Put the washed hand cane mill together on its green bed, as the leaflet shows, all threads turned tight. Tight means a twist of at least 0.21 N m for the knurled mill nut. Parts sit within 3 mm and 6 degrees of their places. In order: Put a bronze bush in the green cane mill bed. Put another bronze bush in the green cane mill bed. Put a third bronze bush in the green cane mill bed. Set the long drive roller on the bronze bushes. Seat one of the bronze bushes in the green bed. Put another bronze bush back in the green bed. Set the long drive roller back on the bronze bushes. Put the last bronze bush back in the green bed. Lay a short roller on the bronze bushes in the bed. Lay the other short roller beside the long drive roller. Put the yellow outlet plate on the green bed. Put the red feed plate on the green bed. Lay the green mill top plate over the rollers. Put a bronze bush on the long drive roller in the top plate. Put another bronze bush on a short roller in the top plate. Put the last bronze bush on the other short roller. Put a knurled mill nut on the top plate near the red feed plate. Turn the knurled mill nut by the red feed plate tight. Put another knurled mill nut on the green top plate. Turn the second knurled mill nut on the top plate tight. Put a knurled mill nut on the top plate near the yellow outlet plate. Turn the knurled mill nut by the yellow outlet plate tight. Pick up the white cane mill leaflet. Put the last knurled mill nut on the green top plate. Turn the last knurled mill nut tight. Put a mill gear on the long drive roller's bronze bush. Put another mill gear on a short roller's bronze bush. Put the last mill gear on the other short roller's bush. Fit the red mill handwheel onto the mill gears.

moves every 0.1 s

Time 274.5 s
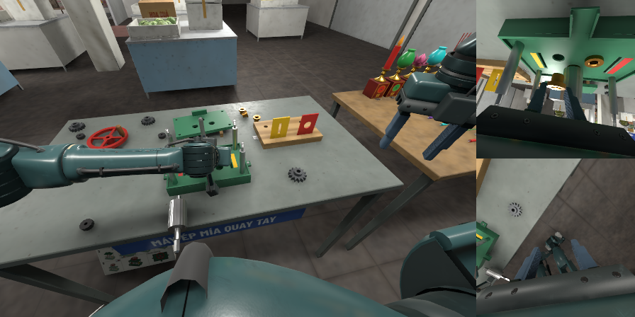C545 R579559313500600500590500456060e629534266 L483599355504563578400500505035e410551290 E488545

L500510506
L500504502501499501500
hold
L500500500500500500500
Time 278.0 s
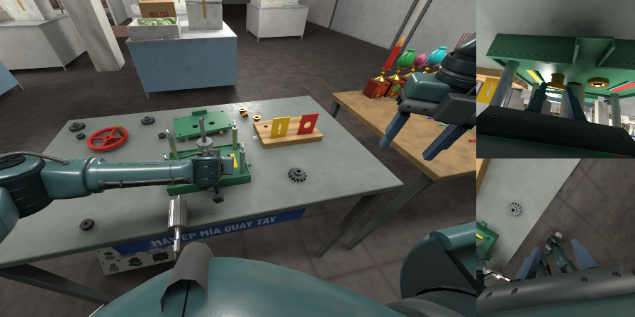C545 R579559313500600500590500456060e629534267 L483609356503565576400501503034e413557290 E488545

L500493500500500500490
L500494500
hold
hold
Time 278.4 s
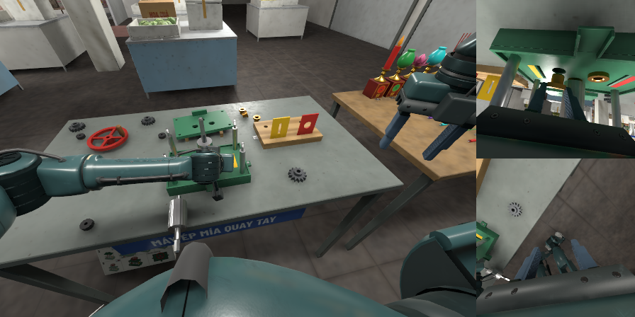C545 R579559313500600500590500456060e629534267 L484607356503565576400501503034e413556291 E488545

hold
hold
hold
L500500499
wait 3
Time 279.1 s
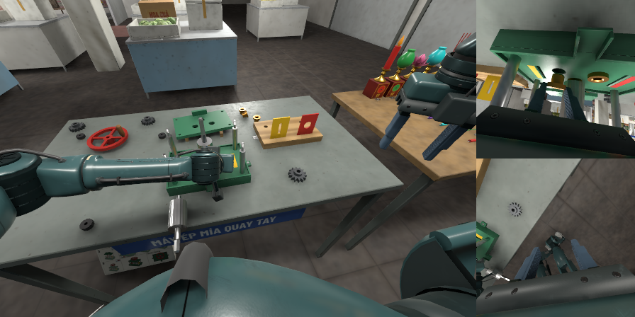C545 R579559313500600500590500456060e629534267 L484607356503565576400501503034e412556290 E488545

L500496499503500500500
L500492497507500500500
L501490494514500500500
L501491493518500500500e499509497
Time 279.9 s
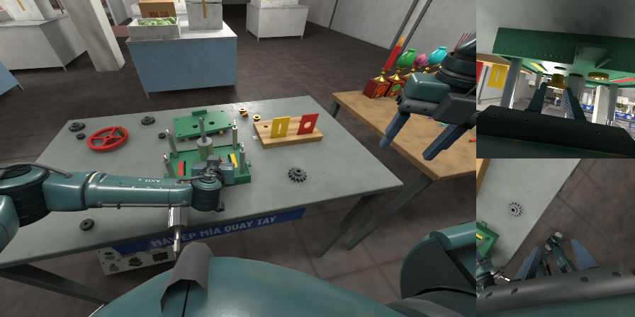C545 R579559313500600500590500456060e629534266 L484605353503545589400500503034e412561289 E488545

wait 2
L499501500
L499504500
L499506501
L500506501500500499500
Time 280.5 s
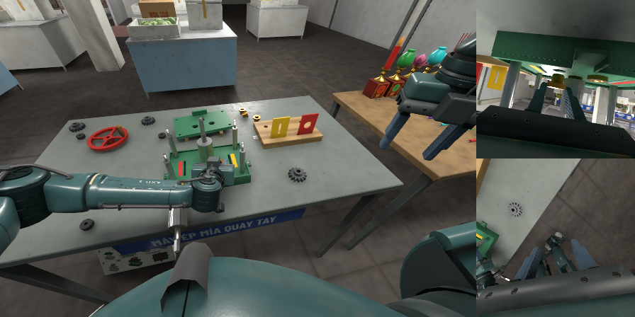C545 R579559313500600500590500456060e629534267 L484607353503545589400499503034e412562289 E488545

L500505501
L500505500
L500505500
L500506500
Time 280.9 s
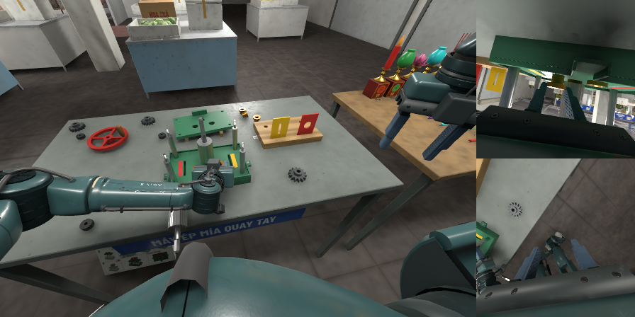C545 R579559313500600500590500456060e629534267 L484609354503545589400500503034e412563288 E488545

L500507499
L500500500500500500500
hold
L500500500499500500500
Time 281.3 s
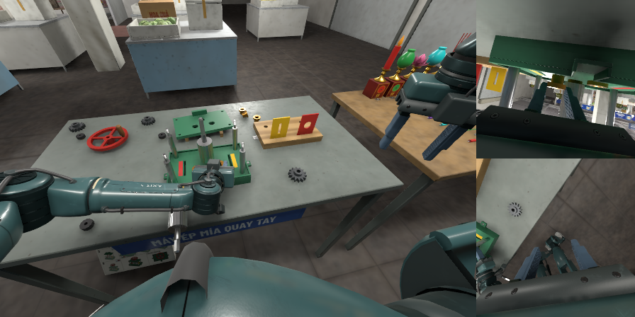C545 R579559313500600500590500456060e629534266 L484609354503545589400500503034e412563288 E488545

hold
hold
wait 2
L500496500
L500492500
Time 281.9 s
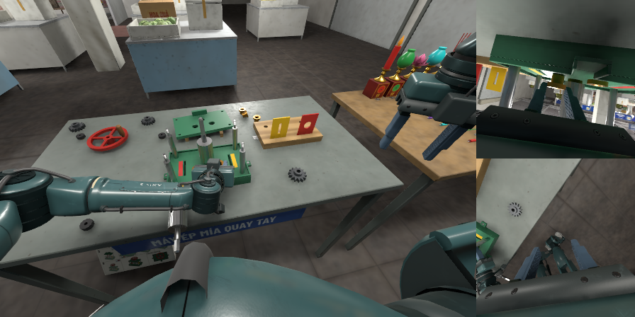C545 R579559313500600500590500456060e629534266 L484608354503545589400500503034e412563288 E488545

L500493500
hold
hold
L500502504
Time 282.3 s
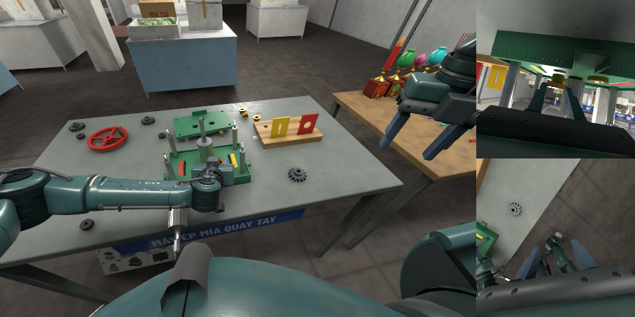C545 R579559313500600500590500456060e629534267 L484607354503545589400501503034e412562288 E488545

L499505507499500500500
L500504505
L500501502
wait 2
L500501500
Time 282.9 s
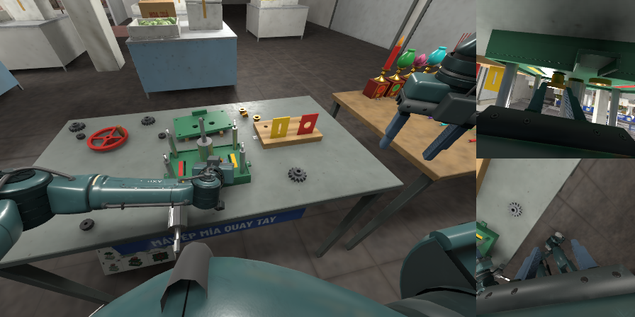C545 R579559313500600500590500456060e629534267 L484608356503546589400501503034e412563288 E488545

L500503499501500500500
L500505499
L500505500
L500505500
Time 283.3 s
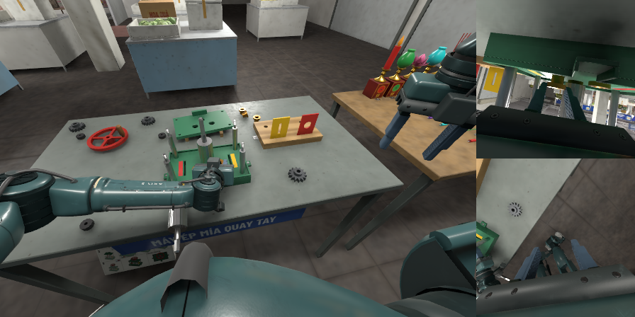C545 R579559313500600500590500456060e629534267 L483610356503545589400501503034e412564288 E488545

L500506499
L500498499
hold
hold
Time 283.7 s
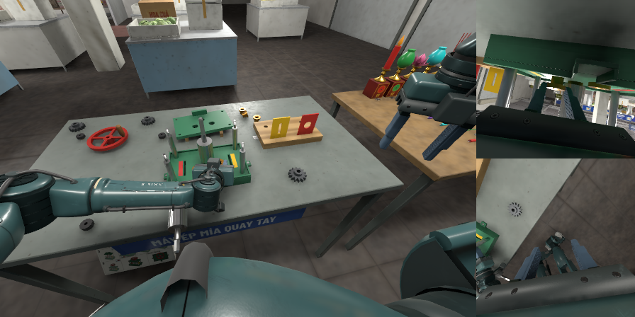C545 R579559313500600500590500456060e629534267 L483610356503545589400501503034e412564288 E488545

hold
hold
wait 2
L500501501
L501503501
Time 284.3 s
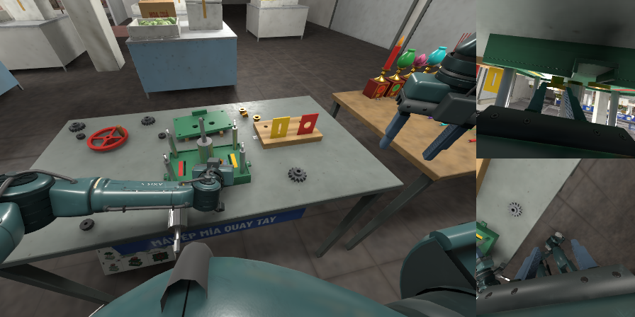C545 R579559313500600500590500456060e629534267 L483610356503545589400501503034e412564288 E488545

L501504501
L500503500
L500504500
L501505500
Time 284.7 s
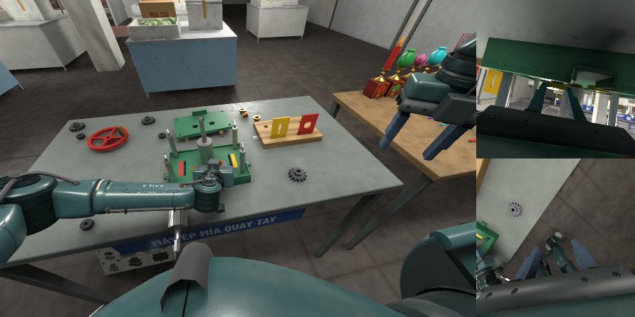C545 R579559313500600500590500456060e629534267 L483612356503545589400500503034e413565288 E488545

L500505500
L501504500
L501504500
L500500500
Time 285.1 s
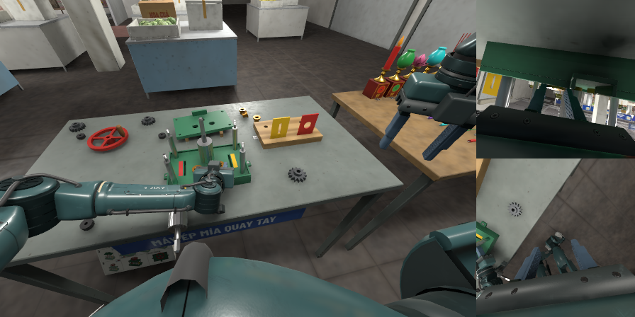C545 R579559313500600500590500456060e629534267 L483613356503545589400500503034e413566287 E488545

hold
hold
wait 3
L501500500500500500512
hold
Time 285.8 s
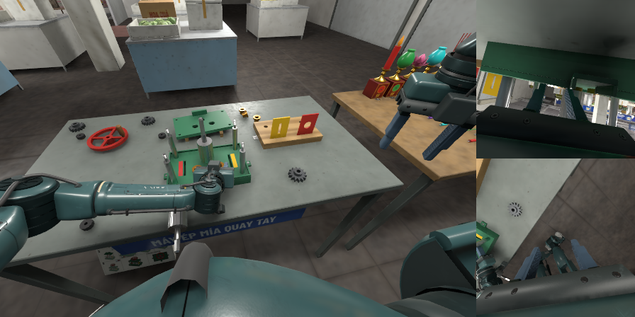C545 R579559313500600500590500456060e629534267 L484613356503545589400501503042e413566287 E488545

hold
hold
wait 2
R491504498500499500500 L499490497
R480508496500497500497 L498478494499500500500
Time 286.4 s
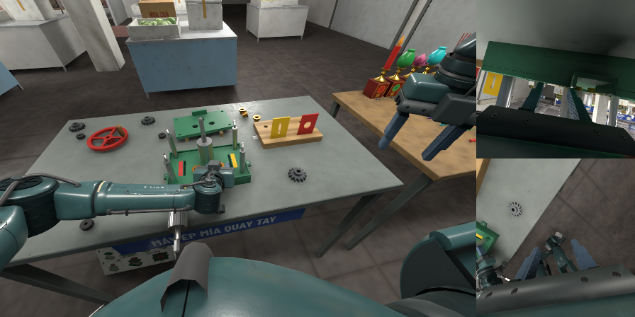C545 R579559313500600500590500456060e629534267 L484612356503545589400500503046e412566287 E488545

R465513493500494500500 L492466488496500500500e483478500
R453517491500492500500 L484457482493500500505e477469498
R447520490500491500500 L475454478490500501500e470464493
R444521489500491501496 L470454475487500501505e468463488
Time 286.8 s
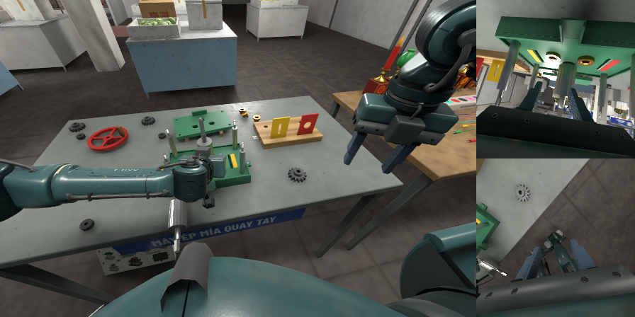C545 R559566310501600500594499466057e625526277 L477594348503553584400500503051e403554286 E488545

R443522489500491501500 L468454473485500500500e467462483
R442522489500491501497 L467454473484499500503e468462480
R442521489500491501500 L467455473484499501500
R443521489500491501500e448480544 L466456472485500501500
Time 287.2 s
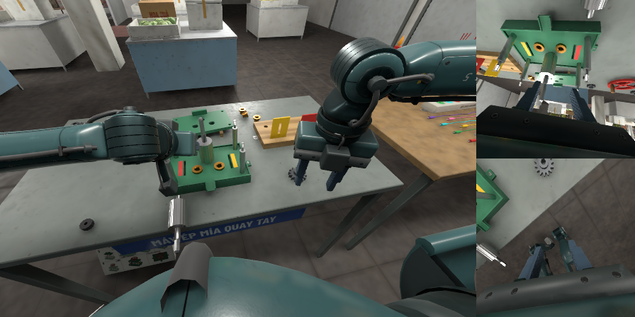C545 R538574306501600500597499477050e609515296 L465577338503569573400501503057e390538278 E488545

R443521489500491501500e441485542 L463459469484500501500
R442522490500491501496e436492538 L459465465483500501500
R442521490500491501500e435497532 L456476462484500500500
R442521490500490501497e432503527 L452485459484499500503
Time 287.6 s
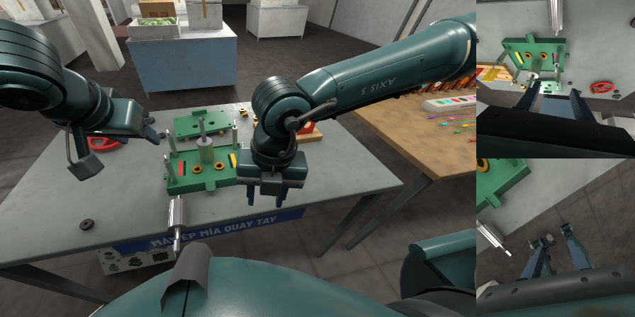C545 R510585300501600500600499492046e581511312 L447559321502585553400501504057e378529263 E488545

R441521489500490501500e432507521 L449494457484499501500
R442522490500491501500e434511514 L450499457484500501500
R443521490500491501500e437515508 L450501457484500501500
R442521490500491501496e438516502 L449502457484500501500
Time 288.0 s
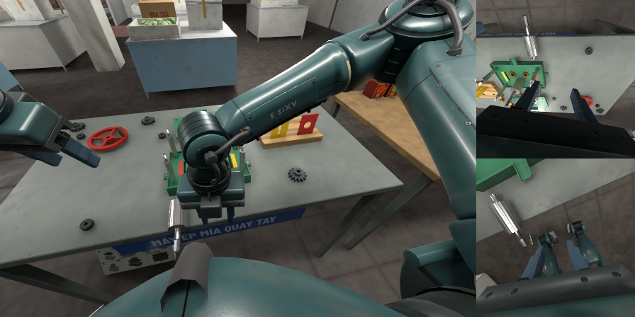C545 R486594295501600499600499507043e552516318 L425558303501595532400500503060e368530241 E488545

R444520491500491501500 L449501457485500500500
R449519492501492501500 L450501457485499500500
R461514493501494501500 L451501458485499501500
R475509496500496501500 L455500461486500501500
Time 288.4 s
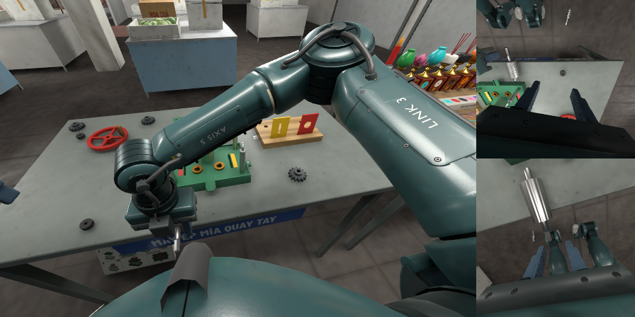C545 R465602291501600499598499518039e531522316 L404558284501599512400500503060e366534221 E488545

R487504499500498501500 L466500470489500501500
L477500480492499500500
L488500490
hold
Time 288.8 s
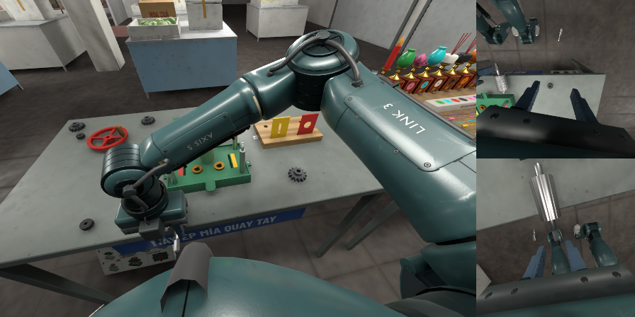C545 R461603291500600499598500520039e528524316 L393558275501600500400501503060e366536213 E488545

L499501500499500501500
hold
R500501500
R500509500
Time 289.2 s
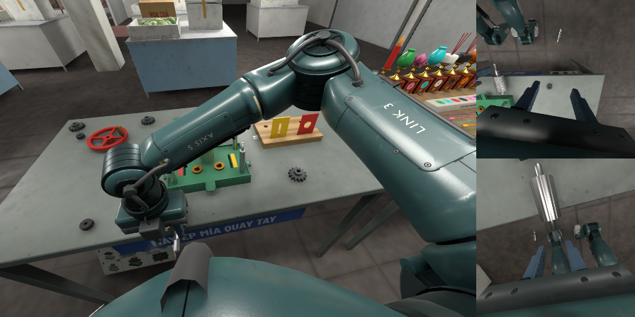C545 R461603291500600499598500520039e528524316 L393559275500600500400500503060e366536213 E488545

R500518500500499500500
R500524500
R500525500
R500523500
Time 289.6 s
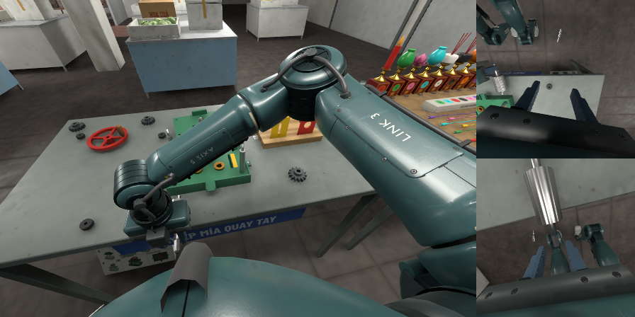C545 R461612291500600499598500521039e526529316 L393559275500600500400500503060e366536213 E488545

R500520500
R500517500
R500514500
R500508500
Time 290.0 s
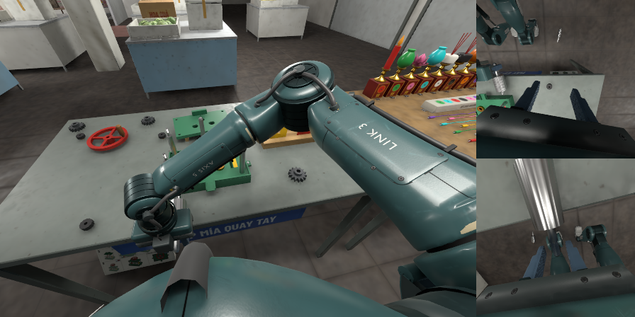C545 R461620291500600499598500521039e525534316 L393559275500600500400500503060e366536213 E488545

hold
R500500500
R500500500501500500461
hold
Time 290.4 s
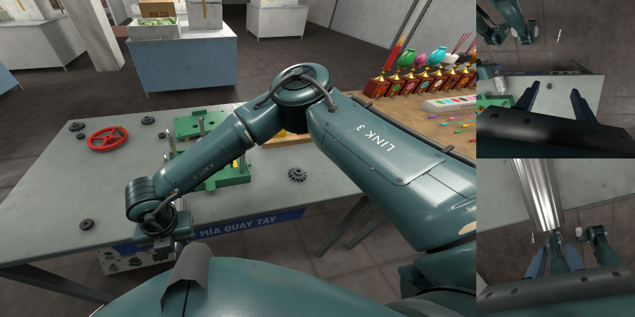C545 R461621291500600500598500521035e525534316 L393559275500600500400500503060e366536213 E488545

hold
hold
hold
hold
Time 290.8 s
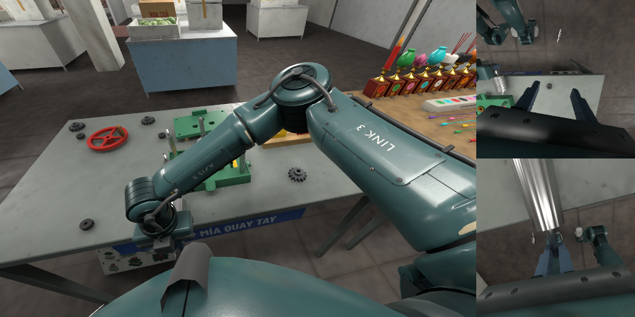C545 R461621291500600500598500521013e524534316 L393559275500600500400500503060e366536213 E488545

hold
hold
R501491501
R500481503
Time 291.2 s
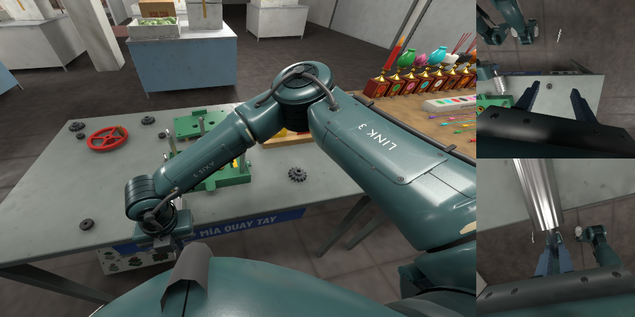C545 R462619291500600499598500521013e525533316 L393559275500600500400500503060e366536213 E488545

R498473506
R498471507e506480500
R498467509e505479499
R497468510e505482499
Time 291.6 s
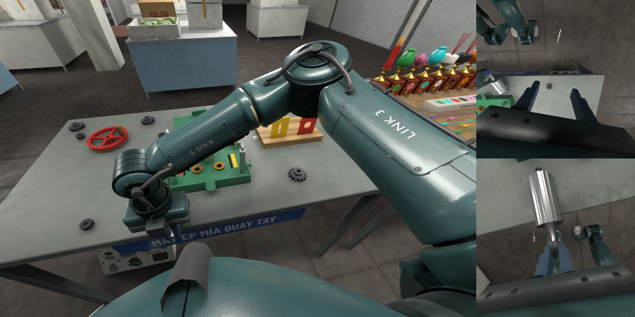C545 R461607295500600499598500521013e528527316 L393559275500600500400500503060e366536213 E488545

R497470511e505485499
R497472512e505487499
R496472514e505487499
R496473517e504488499
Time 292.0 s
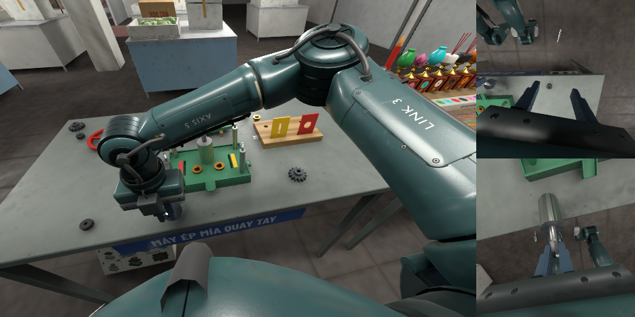C545 R459596300500600499598500521013e530522316 L393559275500600500400500503060e366536213 E488545

R496477520e503491499
R495480523e502493499
R495486522e500496499
R495490520e499498499
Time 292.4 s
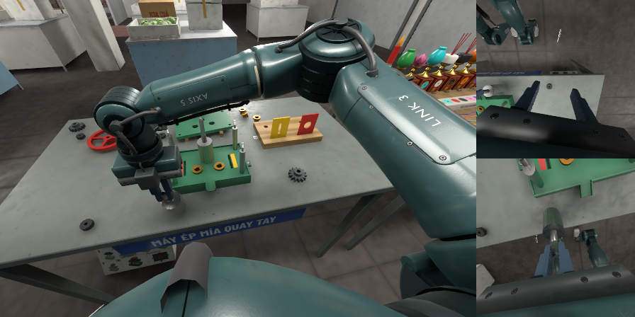C545 R458590309500600499598500521013e531521316 L393559275500600500400500503060e366536213 E488545

R498494512e498498499
Re500499500
hold
hold
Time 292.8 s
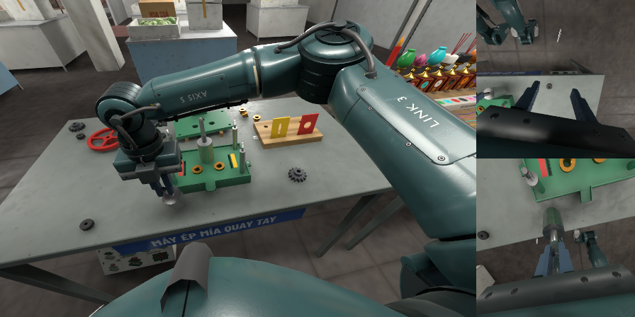C545 R457589311500600499598500521013e531521316 L393559275500600500400500503060e366536213 E488545

R500487501
R501477502501502501500e503488498
R503466505498507501500e506484498
R506461510495511500500e508484498
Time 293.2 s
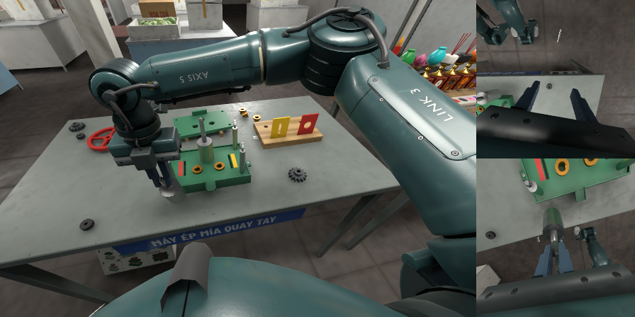C545 R458580313500600495599501514013e532518316 L393559275500600500400500503060e366536213 E488545

R511464518494514500500e512490501
R515473525494515500500e517496503
R520485534493516501500e519503506
R522493539493515502500e520505506
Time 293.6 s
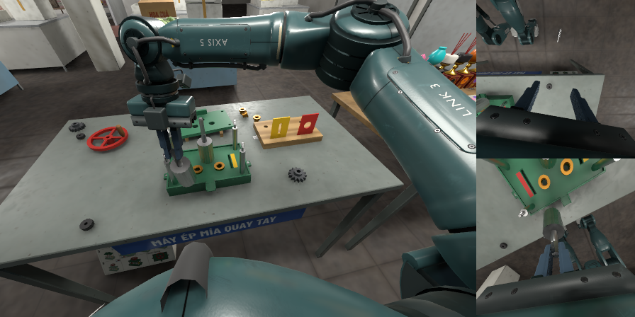C545 R465571325497599484600501491013e539517317 L393559275500600500400500503060e366536213 E488545

R524497542493515502500e518508506
R524496542493515502500e515508505
R524496540493515502500e510508505
R523496540493515502500e506510504
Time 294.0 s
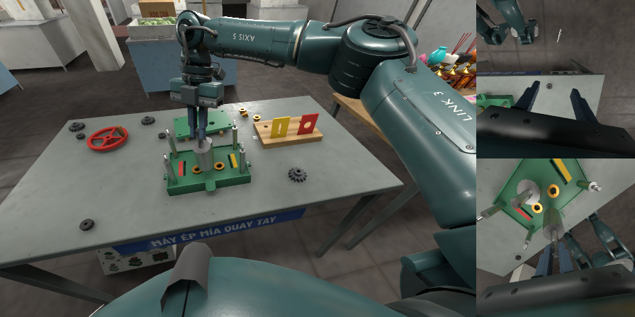C545 R476571343490596473595502469013e546521319 L393559275500600500400500503060e366536213 E488545

R522497539493515503500e503510503
R519498535494513503500e499509502
R512503522497508502500e498508502
R505507508499503501500e499506502
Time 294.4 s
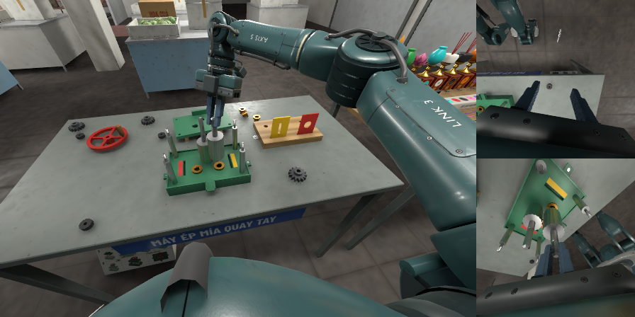C545 R483573355482593468589502454013e546525320 L393558275500600499400500503060e366536213 E488545

R500505501e499503501
Re498499500
hold
R500496498499500500500
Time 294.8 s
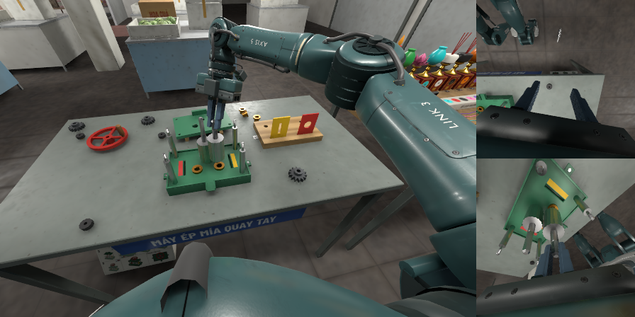C545 R483574355482593468589502454013e546526320 L393559275500600499400500503060e366536213 E488545

hold
hold
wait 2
R501495500
R501495499
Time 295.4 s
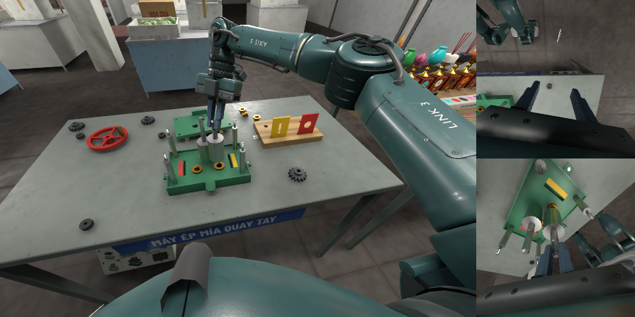C545 R483574355482593468589501454013e546526320 L393558275500600500400500503060e366536213 E488545

hold
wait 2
R501497500
R501499500499501500500
R501501499
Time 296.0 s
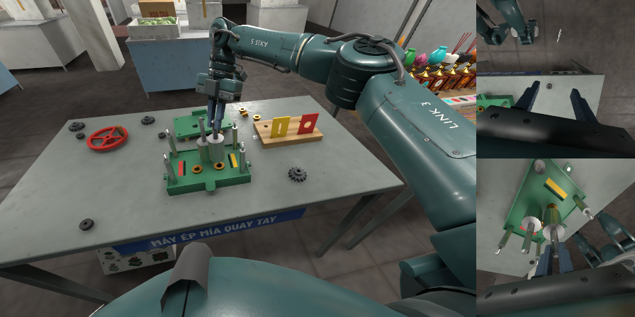C545 R483575355481593467588501453013e547527320 L393558275500600500400500503060e366536213 E488545

R501502499500501500500
R502502499
R502502500
R501502500
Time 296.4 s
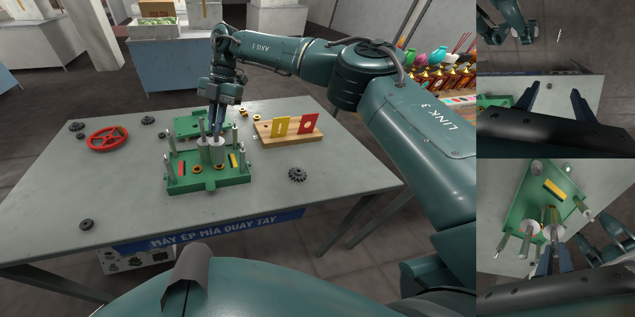C545 R483577355481593468588501452013e548528321 L393558275500600500400500503060e366536213 E488545

R500502500
R500502499
R501501500
R501501500
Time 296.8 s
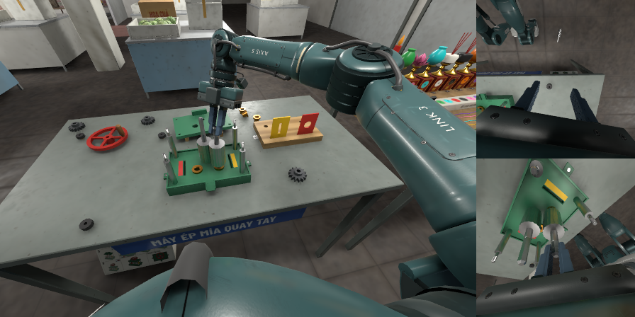C545 R483579355481593468588501453013e548529321 L393559275500600500400500503060e366536213 E488545

R500502500
R500502499
R500501499
R500500500
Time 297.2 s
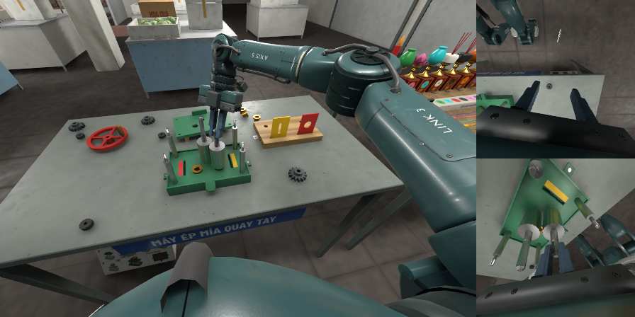C545 R483582355481593468588501453013e548530321 L393559275500600499400500503060e366536213 E488545

hold
hold
R501496499
hold
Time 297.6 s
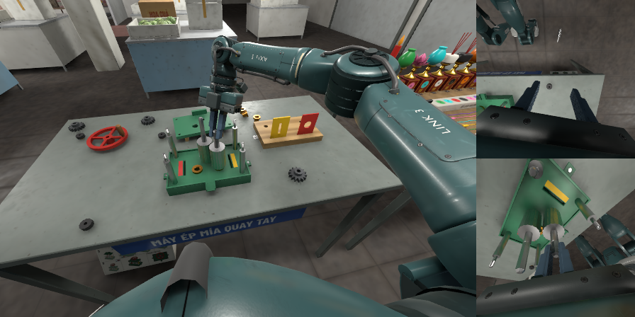C545 R483583355481593468588501453013e548530321 L393559275500600500400500503060e366536213 E488545

hold
R500496500
hold
R500497499
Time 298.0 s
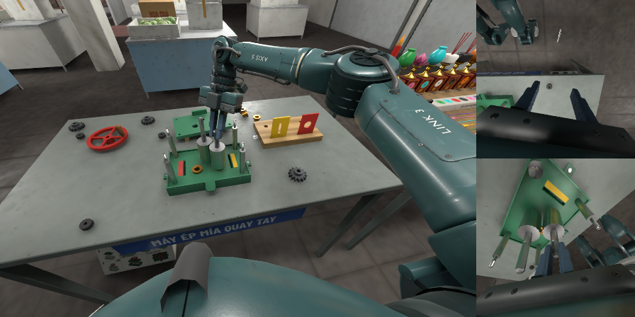C545 R483583355481593468588501453013e548530321 L393559275500600500400500503060e366536213 E488545

R500498499
R500498500
R500498500
R500498500
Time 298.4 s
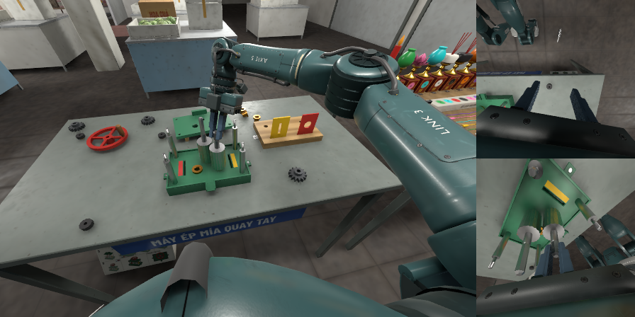C545 R483584355481593468588501453013e548531321 L393559275500600499400500503060e366536213 E488545

R501498499
R501498499
hold
R500499500
